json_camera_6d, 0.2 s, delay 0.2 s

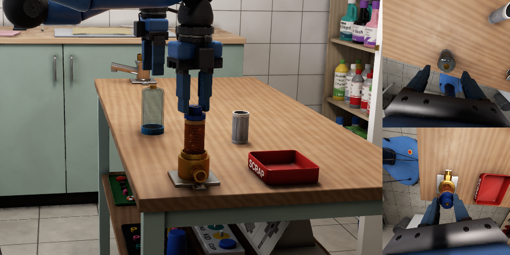R 5 -43 1228, -2 97 24, 88 -9 47, 34. L -95 -148 1578, -3 97 24, 34 23 -91, 75. Base. Camera 408, 3 -97 -24
{"right": {"position": [0.005, -0.043, 1.228], "rotation": [-0.474, -0.223, 0.852, 0.880, -0.094, 0.466], "gripper": 0.034}, "left": {"position": [-0.095, -0.148, 1.578], "rotation": [0.941, -0.056, 0.335, 0.338, 0.235, -0.911], "gripper": 0.075}, "base": [0.000, 0.000, 0.000]}

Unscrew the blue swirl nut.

{"right": {"position": [0.005, -0.044, 1.228], "rotation": [-0.298, -0.237, 0.925, 0.954, -0.048, 0.295], "gripper": 0.014}, "left": {"position": [-0.095, -0.148, 1.578], "rotation": [0.941, -0.055, 0.335, 0.338, 0.234, -0.912], "gripper": 0.075}, "base": [0.000, 0.000, 0.000]}
